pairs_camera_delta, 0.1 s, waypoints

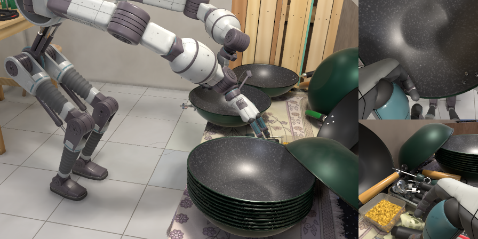R 323 46 1505, 53 72 44, 13 45 -89, 38, tips 22 29 153, 30 87 155, 6 87 155. L 83 -170 1728, -92 34 18, -36 -62 -70, 0, tips 24 -44 133, 27 -73 136, 9 -54 93. Base. Camera 1347, 2 -89 -46

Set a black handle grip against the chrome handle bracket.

R: position x=+0 y=+2 z=+2 rotation rx=+0.2 ry=+0.2 rz=-0.3 grip=+1 thumb thumb_x=+0 thumb_y=+0 thumb_z=+0 index index_x=+0 index_y=+0 index_z=+0 | L: position x=+0 y=+1 z=+0 rotation rx=-0.3 ry=-0.8 rz=-0.5 grip=+1 thumb thumb_x=+0 thumb_y=+0 thumb_z=+0 index index_x=+0 index_y=+0 index_z=-1 middle middle_x=+0 middle_y=-1 middle_z=+0 | base forward=+1 left=-1 turn_left=+0.0
